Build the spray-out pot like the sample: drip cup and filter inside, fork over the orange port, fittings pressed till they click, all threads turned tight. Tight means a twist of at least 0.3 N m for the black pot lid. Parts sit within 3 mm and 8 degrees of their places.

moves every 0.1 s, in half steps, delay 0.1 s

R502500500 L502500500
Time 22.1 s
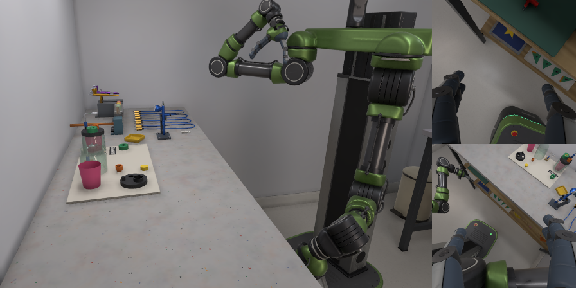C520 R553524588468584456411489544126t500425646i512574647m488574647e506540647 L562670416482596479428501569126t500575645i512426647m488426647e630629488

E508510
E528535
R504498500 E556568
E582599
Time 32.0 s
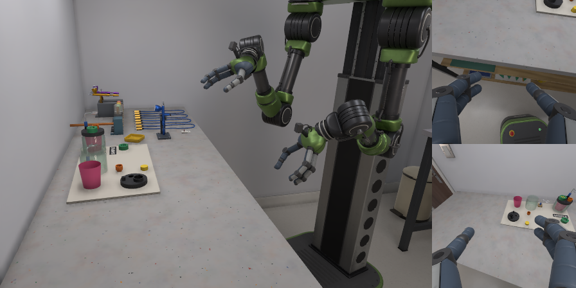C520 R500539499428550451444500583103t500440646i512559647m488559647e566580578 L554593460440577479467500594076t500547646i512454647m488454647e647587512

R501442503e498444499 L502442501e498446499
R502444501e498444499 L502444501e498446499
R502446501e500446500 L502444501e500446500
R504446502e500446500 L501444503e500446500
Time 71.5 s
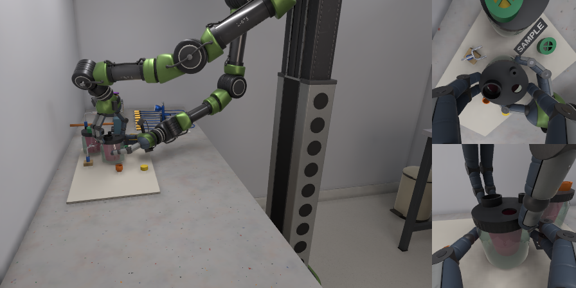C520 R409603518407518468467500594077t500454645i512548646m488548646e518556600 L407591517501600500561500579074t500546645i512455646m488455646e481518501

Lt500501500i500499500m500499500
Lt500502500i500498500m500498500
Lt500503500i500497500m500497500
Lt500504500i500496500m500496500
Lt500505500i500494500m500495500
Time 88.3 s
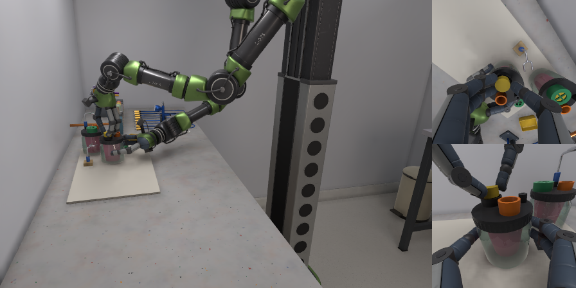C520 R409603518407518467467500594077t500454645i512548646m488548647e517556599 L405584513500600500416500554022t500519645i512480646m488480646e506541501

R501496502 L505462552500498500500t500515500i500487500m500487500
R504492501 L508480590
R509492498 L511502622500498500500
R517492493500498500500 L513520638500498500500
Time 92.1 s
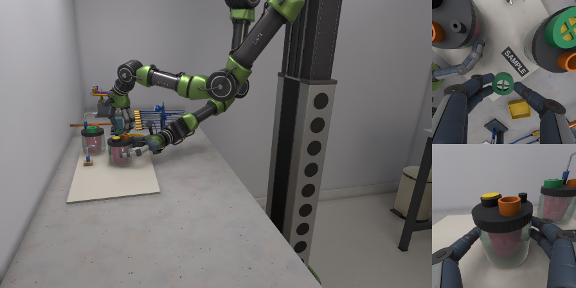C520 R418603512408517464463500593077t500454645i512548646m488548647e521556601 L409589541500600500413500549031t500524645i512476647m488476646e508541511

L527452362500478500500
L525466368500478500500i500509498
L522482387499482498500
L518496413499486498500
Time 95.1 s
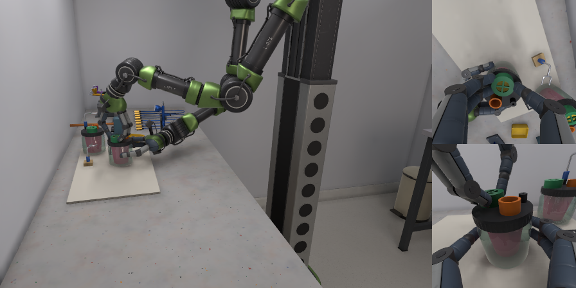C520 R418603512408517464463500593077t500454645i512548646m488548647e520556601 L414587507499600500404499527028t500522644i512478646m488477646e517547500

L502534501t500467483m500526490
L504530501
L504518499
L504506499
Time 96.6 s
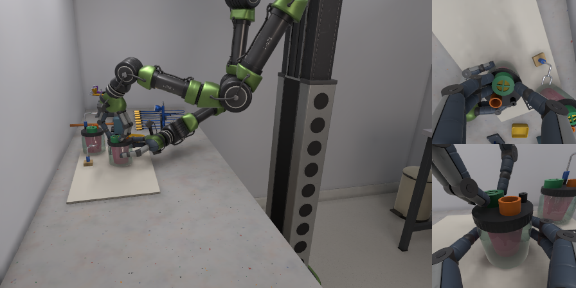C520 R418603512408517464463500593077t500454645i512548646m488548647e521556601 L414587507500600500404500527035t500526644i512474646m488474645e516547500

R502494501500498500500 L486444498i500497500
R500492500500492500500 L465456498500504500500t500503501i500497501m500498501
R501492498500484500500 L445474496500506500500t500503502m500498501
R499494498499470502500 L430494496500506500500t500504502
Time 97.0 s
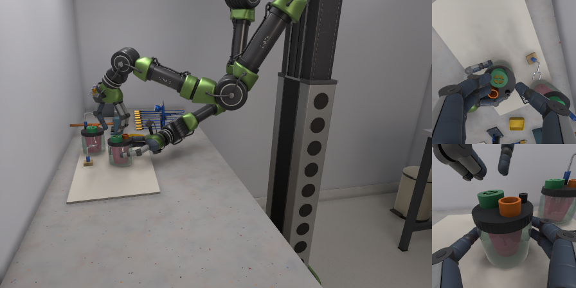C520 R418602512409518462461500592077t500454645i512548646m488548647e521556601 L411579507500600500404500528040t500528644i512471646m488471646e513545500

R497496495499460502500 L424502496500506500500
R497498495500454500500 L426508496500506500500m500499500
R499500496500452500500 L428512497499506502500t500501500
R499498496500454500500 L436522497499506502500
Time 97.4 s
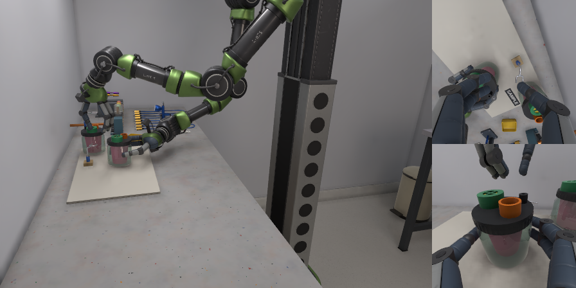C520 R418602511420517443442500582077t500454645i512548646m488548647e519556600 L398580506501600500405501532045t500531646i512470647m488470646e501538500

R499498496500458500500 L444532498
R499500496500466500500 L461542499501504502500
R501502498500478500500 L475548499
R501504498500488500500 L490546499
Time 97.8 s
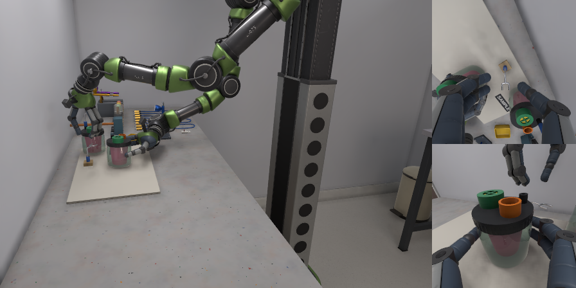C520 R417602510435517426425500566077t500454645i512548646m488548647e511555598 L389585506501600500406501534045t500532646i512470647m488469646e493531500

R502506501 L498538499
L502524499
R504504501 L502512499
hold
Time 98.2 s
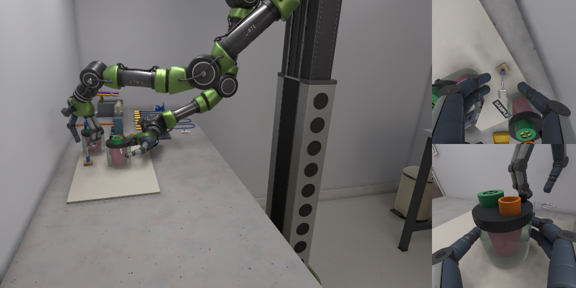C520 R417603509437517424423500564077t500454645i512548646m488548647e508554597 L388591506500600500406500534045t500532646i512470647m488469646e491529499

hold
hold
hold
L502520501t500491500i500509500m500508500
L502542501t500488500i500511500m500512500
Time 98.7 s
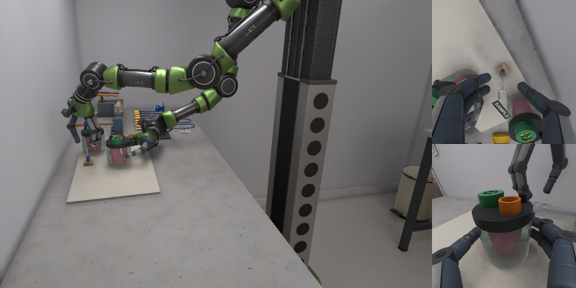C520 R417603509437517424423500564077t500454645i512548646m488548647e508554597 L388592506500600500406500534045t500532646i512470647m488469646e491529499

L502560501t500496499i500503499m500503500
L502562501t500485495i500512496m500512497
L502558501t500498500i500501500m500501500
L504550499t500485495i500512497m500511497
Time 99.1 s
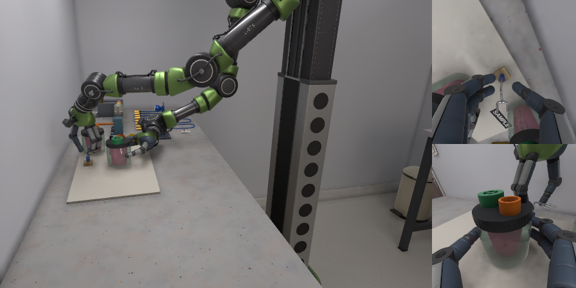C520 R417603509437517424423500564077t500454645i512548646m488548647e508554597 L388601506500600500406500534022t500519644i512480645m488480645e490528499

L504532499t500503503i500499502m500500502
Lt500493498i500505499m500506499
Lt500507503i500496502m500497502
hold
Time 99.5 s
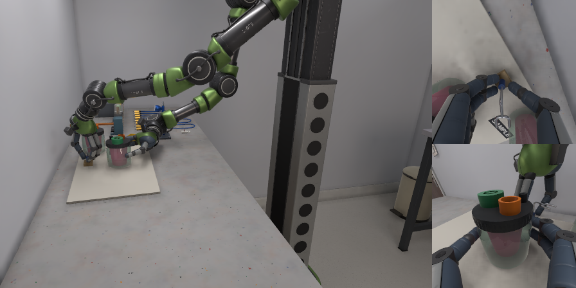C520 R417603509437517424423500564077t500454645i512548646m488548647e508554597 L388607506500600500406500534013t500514644i512484645m488484646e488526499

L502498501t500506502
hold
hold
Lt500495500i500505500m500505500
hold
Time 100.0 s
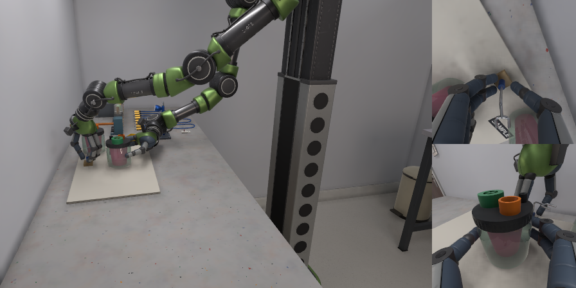C520 R417603509437517424423500564077t500454645i512548646m488548647e508554597 L388607506500600500406500534022t500520645i512481647m488481647e488526499

Lt500495500i500505500m500505500
Lt500495500i500505500m500505500
Lt500495500i500505500m500505500
Lt500495500i500505500m500505500
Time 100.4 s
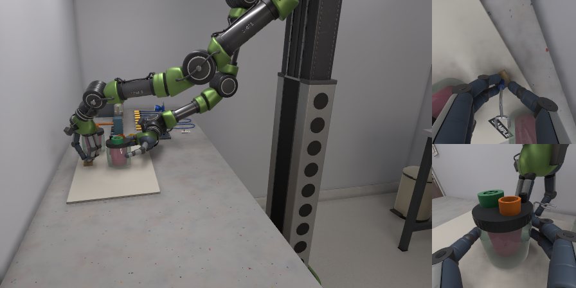C520 R417603509437517424423500564077t500454645i512548646m488548647e508554597 L388607506500600500406500534011t500514645i512486647m488486647e488526499

Lt500495500i500505500m500506500
Lt500495500i500505500m500506500
L502484501t500499499i500501499m500501499
L502462501t500496498i500504498m500502498
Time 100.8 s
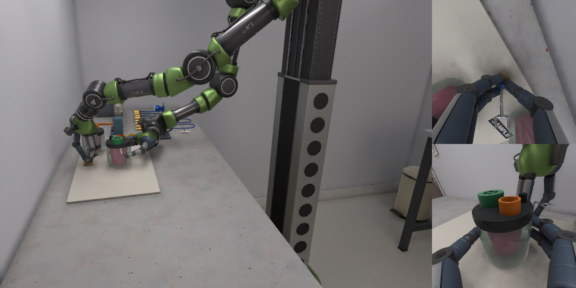C520 R417603509437517424423500564077t500454645i512548646m488548647e508554597 L388607506500600500406500534002t500510646i512490647m488491647e488526499

L510434503500510500500m500502498
L521410506500528500500t500495498i500505498m500503499
L535408509500548500500
L545420511500566500500m500504499
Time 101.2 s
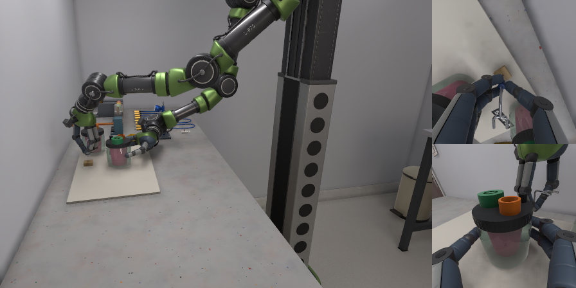C520 R417603509437517424423500564077t500454645i512548646m488548647e508554597 L389598506500600500408500539001t500509645i512491647m488492646e491529499

L550438515501576498500
L554448516501582498500
L553452518501584498500
L553452518500584500500
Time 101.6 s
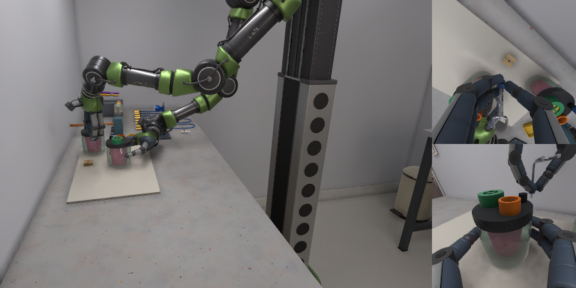C520 R417603509437517424423500564077t500454645i512548646m488548647e508554597 L396587508500600500430500571000t500509645i512491647m488492647e495533498

L551454518500580500500
L548458514501574498500
Rt500523497m500480498 L542468513501564498500
L533484510501550498500
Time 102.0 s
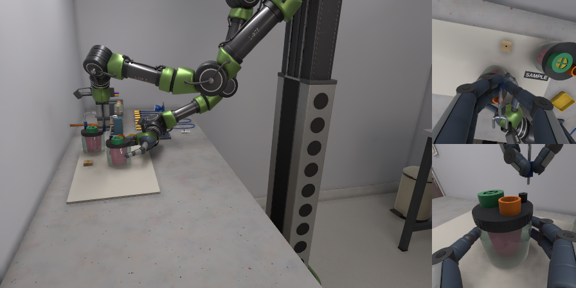C520 R417603509437517424423500564077t500454645i512548646m488548647e508554597 L405579511499600500469500595000t500509645i512491647m488492647e496534497

L523504507501534498500
L513520504
L508524502
L504518501
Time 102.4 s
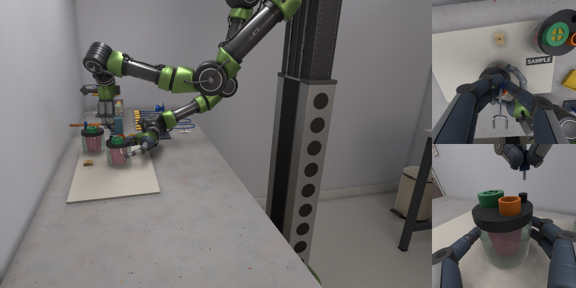C520 R417603509437517424423500564077t500454645i512548646m488548646e508554597 L409578512500600500492500600000t500509645i512491647m488492647e496534498

hold
hold
hold
hold
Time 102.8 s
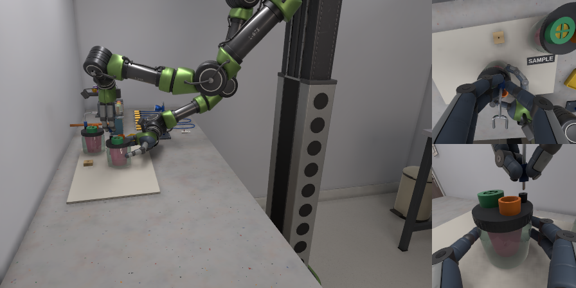C520 R417603509437517424423500564077t500454645i512548646m488548646e508554597 L409581513500600500492500600000t500509645i512491647m488492647e496534498

L502500499500498500500
L501504498500494500500
L501506498500492500500
L501506498
L502504499
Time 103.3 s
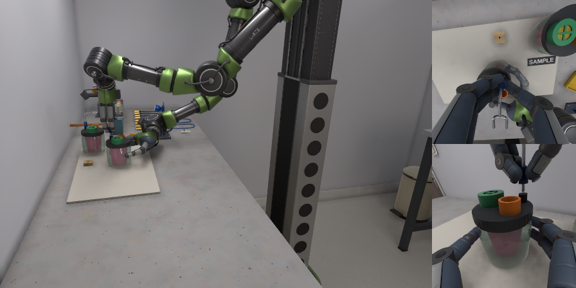C520 R417603509437517424423500564077t500454645i512548646m488548646e508554597 L409582512501600500489500599000t500509645i512491647m488492647e496534498

L502504499
L502504501
L502504501
L502504501
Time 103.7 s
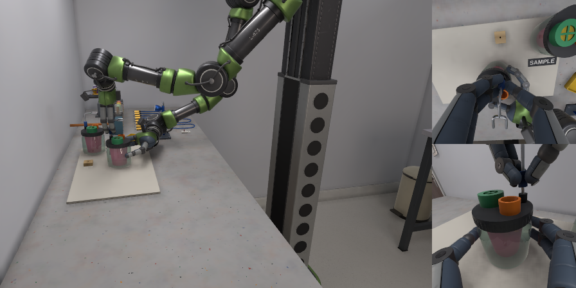C520 R417603509437517424423500564077t500454645i512548646m488548646e508554597 L409582512501600500489500599000t500509645i512491647m488492647e497534497

L502504501
L502506501
L502506501
L502506501
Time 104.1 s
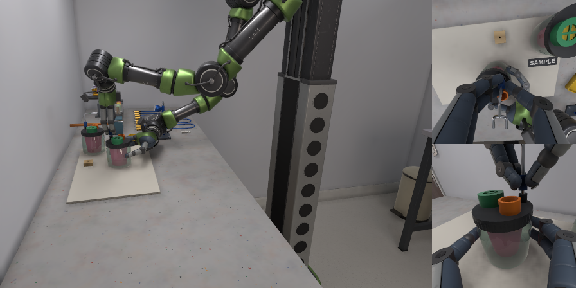C520 R417603509437517424423500564077t500454645i512548646m488548646e508554597 L409584512501600500489500599000t500509645i512491647m488492647e497534498

hold
hold
hold
Li500504499m500503499
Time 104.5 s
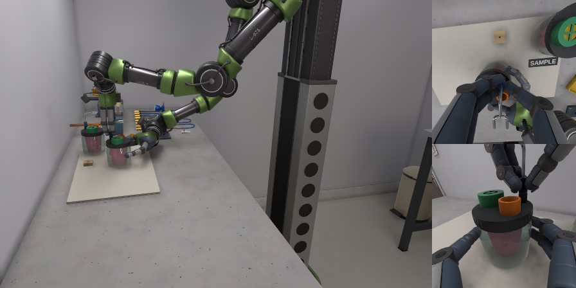C520 R417603509437517424423500564077t500454645i512548646m488548646e508554597 L409584512500600500489500599000t500509645i512491647m488493647e497534498

L503500497t500499499i500501499m500499499
Lt500505500i500495500m500494500
L504498495t500509500i500492500m500490500
Lt500509500i500491500m500490500
L502494499t500507500m500493500
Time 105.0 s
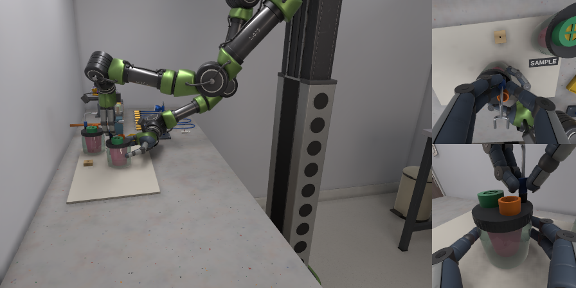C520 R417603509437517424423500564077t500454645i512548646m488548646e508554597 L409584512500600500489500599008t500513645i512488646m488488646e497535497

L502488501t500503500i500497500
L502480501
L502476501
L502478499
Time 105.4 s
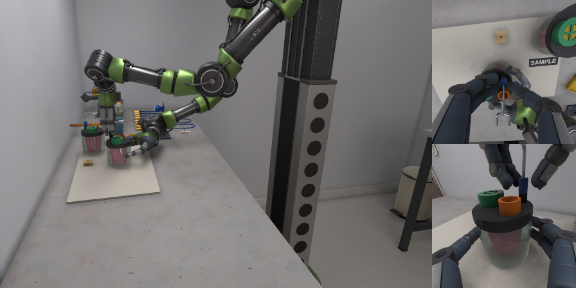C520 R417603509437517424423500564077t500454645i512548646m488548646e508554597 L409583512500600500489500599020t500519645i512482646m488482646e497535497

hold
hold
L500496500
hold
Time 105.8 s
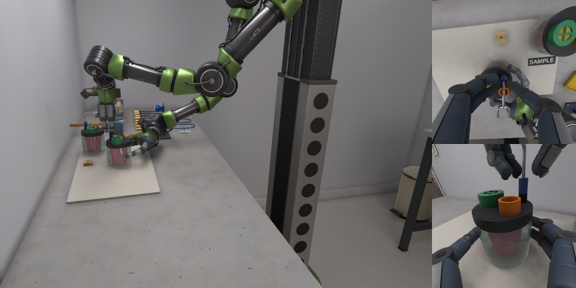C520 R417603509437517424423500564077t500454645i512548646m488548646e508554597 L409580512500600500489500599020t500519645i512482646m488482646e497534497

L502498501
hold
Rt500512500i500490500m500490500 Lt500509500i500491500m500491500
Rt500501500i500500501m500500501 L502498501t500517500i500482500m500483500
R504502501t500498500i500502500m500501500 L502496501t500525500i500475500m500476500
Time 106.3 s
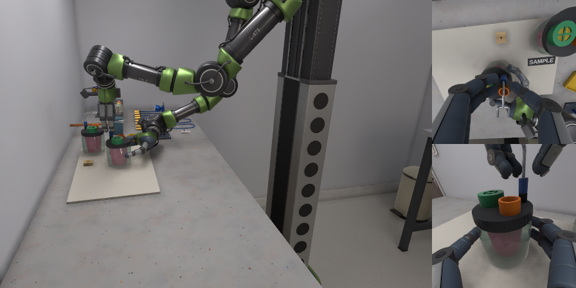C520 R417603509437517424423500564077t500454645i512548646m488548646e508554597 L409580512500600500489500599023t500521645i512481647m488480646e497534497

R504500501t500497500i500503500m500503500 Lt500527500i500472500m500472500
R512496508503504497500t500497500i500503500m500503500 L502494501499506502500t500528500i500471500m500471500
R530490524506508495500t500491500i500507500m500507500 L502496501499518502500t500528500i500472500m500471500
R556474544511514491500t500485500i500513500m500514500 L504496501500534500500t500521500i500480500m500480500
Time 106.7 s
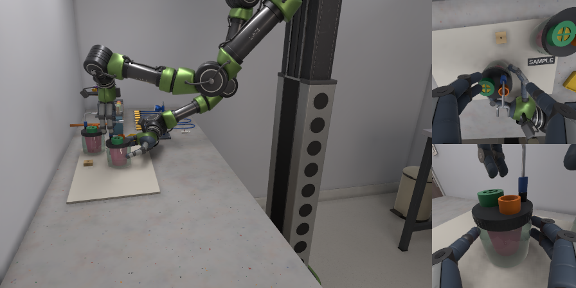C520 R418603510437518424423500564084t500451645i512551647m488551647e509554597 L409580512500600500489500599083t500550646i512451647m488451647e497534497

R578452561518520482500i500510500m500510500 L505498504500550500500t500516499i500484499m500484499
R588434568524522476500 L505496504500558500500
R583422565527518473500 L505496506502560501500
R570424552525514472500 L503498503502552501500m500499500
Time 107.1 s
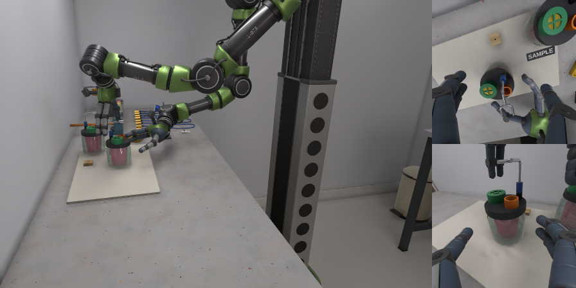C520 R428598518433530433429500571109t500437645i512562647m488562647e527556606 L409580512500600500513500599126t500574645i512427647m488427646e493531497

R550434540522512475500 L501498502500542500500
R534454527516508482500 L502500501500528500500
R519474514 L502498501500516500500
R511488505503502497500
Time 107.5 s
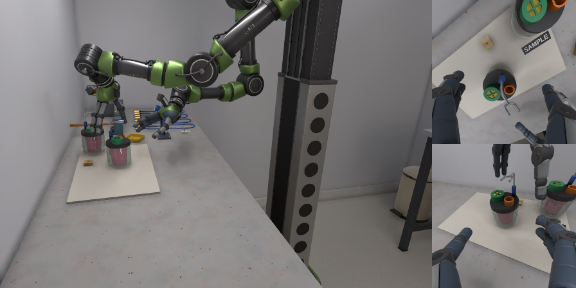C520 R438587526434548443435500576109t500436645i512563647m488562647e539555613 L409579513500600500538500592126t500575645i512426646m488426646e489527498

R506496502
Rt500500501
hold
hold
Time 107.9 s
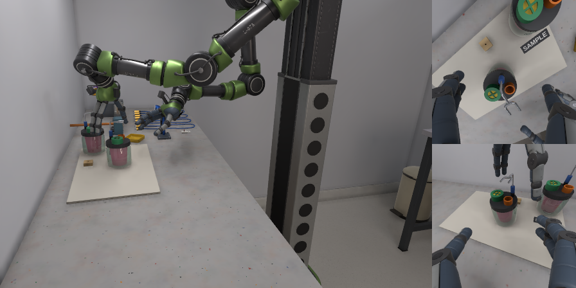C520 R439586527434550444435500576110t500436646i512563647m488562647e540554613 L409579513500600500541500591126t500575645i512426646m488426646e489527498

hold
R502500499
R503500497
hold
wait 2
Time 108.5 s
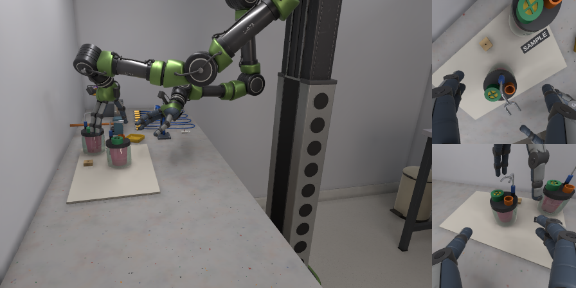C520 R439586527434550444435500576110t500436646i512563647m488562647e540554613 L409579513500600500541500591126t500575645i512426646m488426646e489527498

L504522501
L504544501
L506568502
L504576501
L504572499
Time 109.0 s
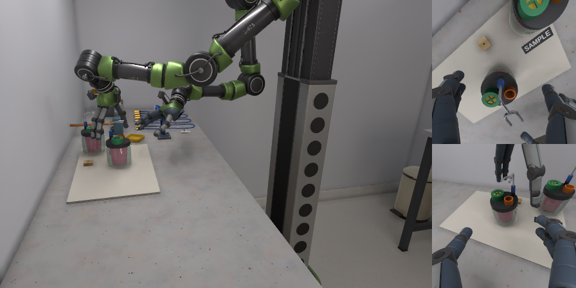C520 R439586527434550444435500576110t500436646i512563647m488562647e540554613 L409585513500600500541500591126t500575645i512426646m488426646e489527498

L502560499
L502544499
L502528501
L504522501
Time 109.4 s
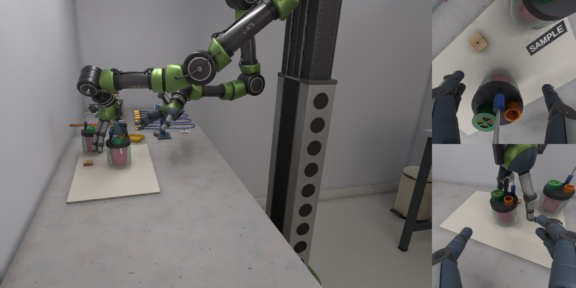C520 R439586527434550444435500576110t500436646i512563647m488562647e540554613 L409596513500600500541500591126t500575645i512426646m488426646e488526498

L504520499
L506522500
L507528498
L509536498
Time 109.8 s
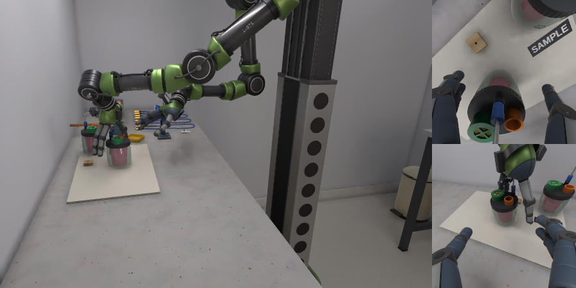C520 R439586527434550444435500576110t500436646i512563647m488562647e540554613 L409599513499600500541500591126t500575645i512426646m488426646e487525498

L509540498
L509540498
hold
hold
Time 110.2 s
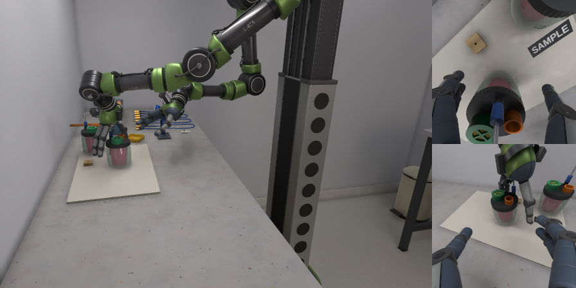C520 R439586527434550444435500576110t500436646i512563647m488562647e540554613 L409599513498600500541501591126t500575645i512426646m488426646e486524498

hold
L509528497
L507516498
L505504497
L504492499
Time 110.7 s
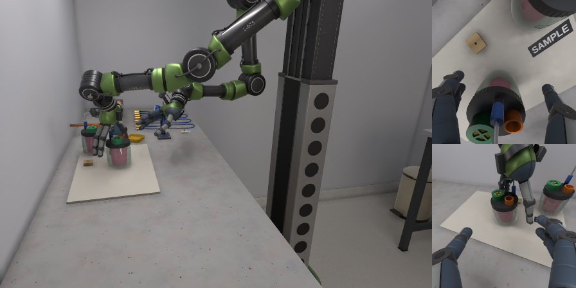C520 R439586527434550444435500576110t500436646i512563647m488562647e540554613 L409599513499600500541501591126t500575645i512426646m488426646e486525498

L504484499501500498500
L504480499
L504480499
hold
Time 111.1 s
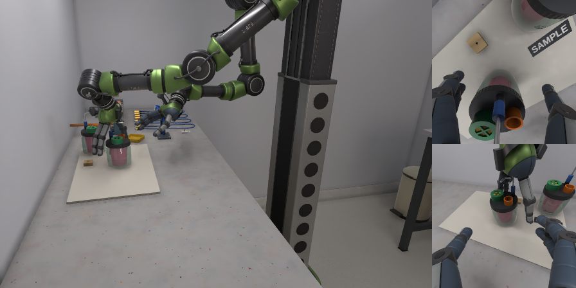C520 R438586527434550444435500576110t500436646i512563647m488562647e540555613 L409597513500600500541500591126t500575645i512426646m488426646e488526498

L504494501
hold
hold
L502474501500494500500
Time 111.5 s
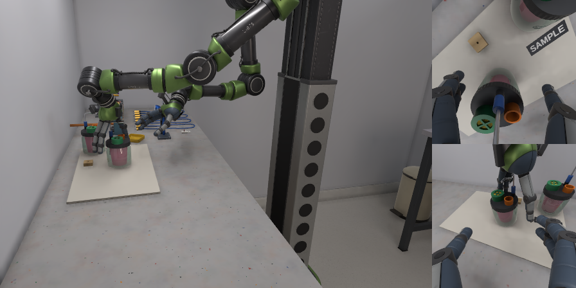C520 R439586527434550444435500576110t500436646i512563647m488562647e540554613 L410596513500600500541500591126t500575645i512426646m488426646e488526498

L502444499500484500500
L504410499499468502500
L506388500500454506500
L514384502502440509500
